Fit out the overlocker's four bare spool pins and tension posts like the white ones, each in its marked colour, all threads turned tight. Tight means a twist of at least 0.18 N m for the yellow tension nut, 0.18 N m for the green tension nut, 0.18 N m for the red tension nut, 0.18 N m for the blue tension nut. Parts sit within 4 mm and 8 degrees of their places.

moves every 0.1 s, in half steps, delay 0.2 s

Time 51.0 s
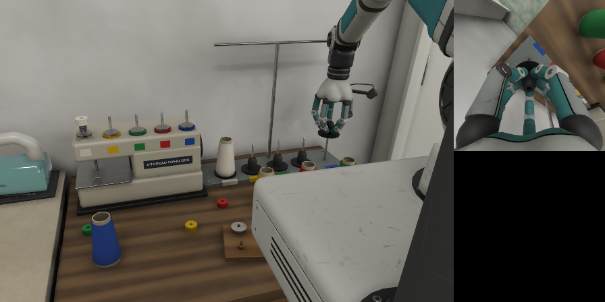C526 R580600502500600500401500484020t500482646i516495646m510515646r489515646l483494646e574492410

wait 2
R500498498
hold
R500502498
R500522498
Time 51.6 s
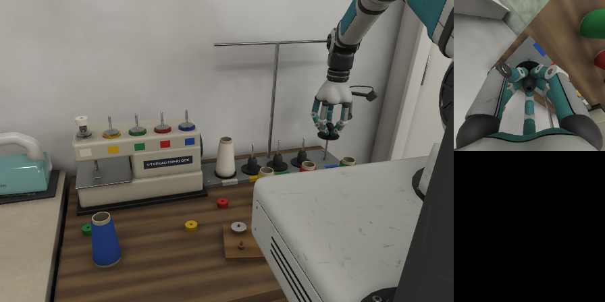C526 R580602502500600500401500484020t500482646i516495646m510515646r489515646l483494646e574493411

R500548498i480509486m490482488r510480486
R500568498
R500570498
R500562498
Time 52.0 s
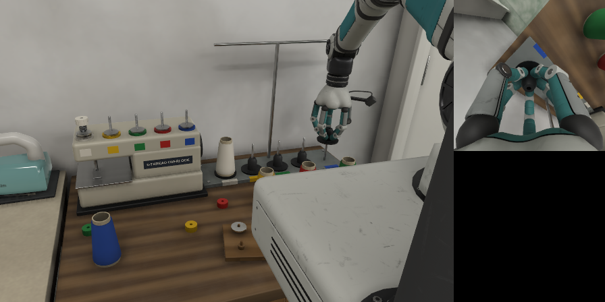C526 R580607502500600500401500484020t500482646i516495646m510515646r489515646l483494646e574497412

R500550498t500511495i484507491m492486492r508485491l517505490
R500526498t500504498i494503497m497495497r503495497l506502497
Rt500499500i501500500m500501500r500501500l499500500
hold
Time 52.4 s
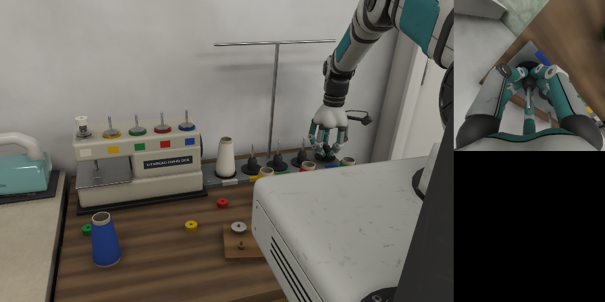C526 R580621502500600500401500484021t500482646i516495646m510515646r489515646l483494646e574506414

Rt500499500m501500500r500500499
Ri500500499m501500499r499500499l500500499
Rt500497499i502499499m502502499r498502499l498499499
Rt500494500i507498500m504504500r496504500l494498500
R500490498t500494500i508498500m504505501l494498500
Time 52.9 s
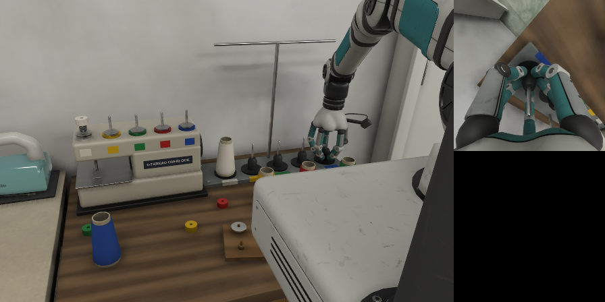C526 R580622502500600500401500484025t500480646i518494646m512517646r488517646l480494647e574507414

R500466498t500497501i506498501m502503501r498502501
R500438498i502499500l499499500
R500416498
R501408490t500497500i503499500m502503500r499502500l498499500
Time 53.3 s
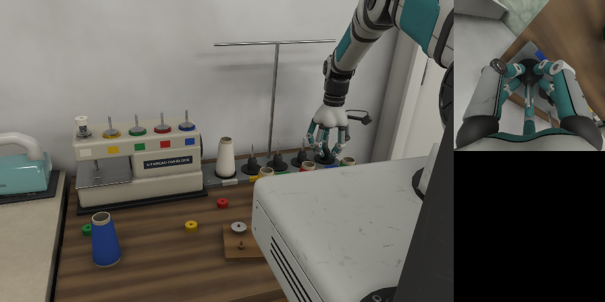C526 R580617502500600500401500484036t500474646i525492646m515521646r484521646l475492646e574505414

R503418466t500494500i506498500m504505500r497505500l495499500
R504436440
R504456418l496499500
R503472406
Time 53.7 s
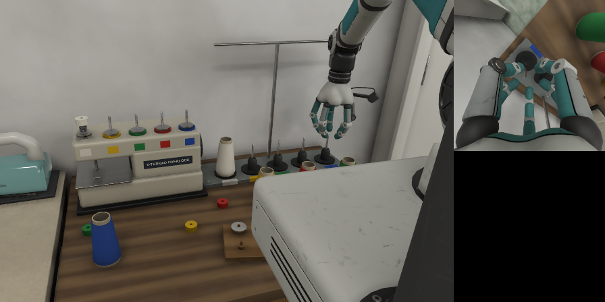C526 R580600497500600500401500484043t500470647i528491646m517524646r483523646l472491646e574490409

R505480400
R505482400
R505486402
R504490410
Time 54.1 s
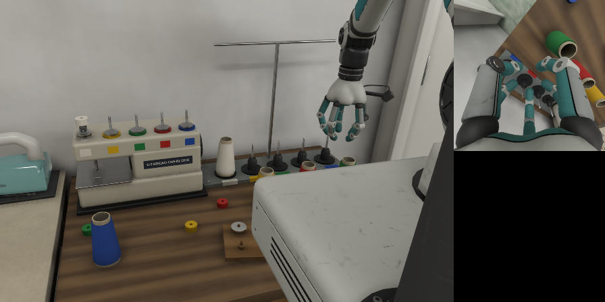C526 R581594478500600501401500484048t500468647i530490646m519526647r481526647l470490646e574471399

R503496428
R503502450
R502502476
hold
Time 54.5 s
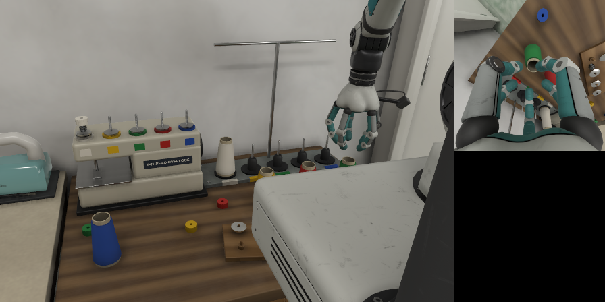C526 R582593461500600501401500484048t500468647i531490646m519526647r481526647l470490646e574459389

R500498500
hold
R500508498
R500534498
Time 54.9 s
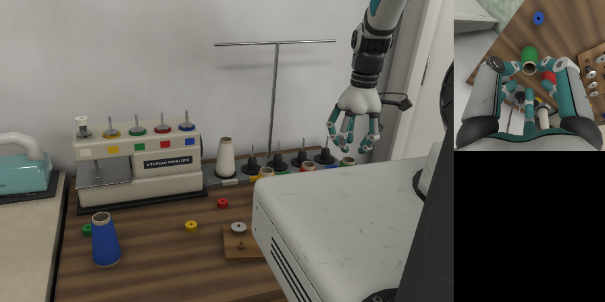C526 R582594459500600500401500484048t500468647i531490646m519526647r481526647l470490646e574458388

R500558500
R500568500
R500558498t500503500i498501500m498498500r501498500l502501500
R500532496t500505500i496502500m497496500r503496500l504501500
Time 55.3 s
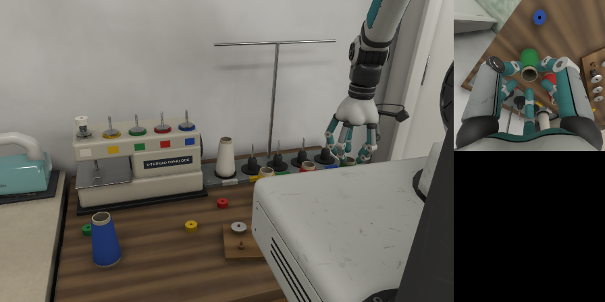C526 R582602459500600500401500484048t500468647i531490646m519526647r481526647l470490646e575462392

R500510498t500505500l504501500
Rt500505500i496501500m497496500r503496500l505501500
Rt500505500i495501500m497496500r503496500l505501500
Rt500500499m497496500r503496500l505502500
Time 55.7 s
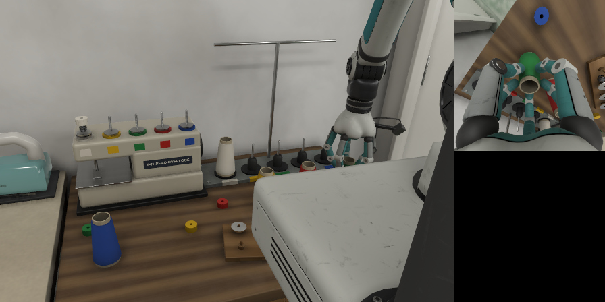C526 R582609459500600500401500484039t500473647i527491646m516523647r484522647l473491647e575466396

Ri499500500m500500499r500500499l502501500
R500494500t500507497i493502497m495493496r505493496l507503497
R494480503t500514495i485505492m490486492r510487492l515505492
R483462510t500518492i478508487m486480487r514481487l522507487
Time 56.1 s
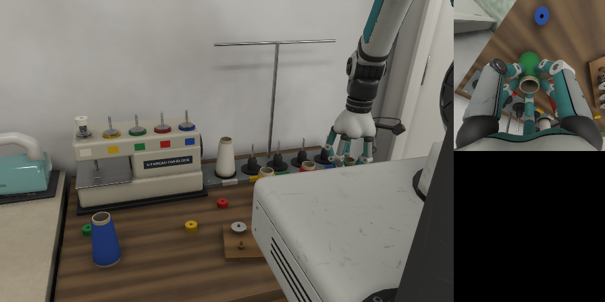C526 R582608460500600500401500484036t500474646i525492647m516521647r485521647l476492647e575466396

R464448525
R448444539
R437444548i479506489r513482488
R433446550
